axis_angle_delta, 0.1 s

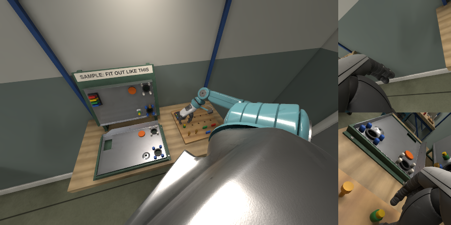R 305 -480 62, 0 0 -100, 62 79 0, 22, tips 15 21 124, 15 72 126, 6 44 74. L 362 302 255, 0 0 -100, -100 0 0, 96, tips 15 12 123, 21 -106 124, 4 -106 125. Base. Head -50 46. Camera 84 -61 633, 45 -53 -72, -76 -65 0

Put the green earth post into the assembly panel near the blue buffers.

right position: -0.3 0.1 -1.0; rotation: -0.95 0.29 -0.09 0.1; gripper: 1.8; thumb: 0.0 0.3 0.0; index: 0.0 -0.4 0.0; middle: 0.0 0.0 0.0
left position: 0.0 0.0 0.0
base: 0.0 0.0 0.0
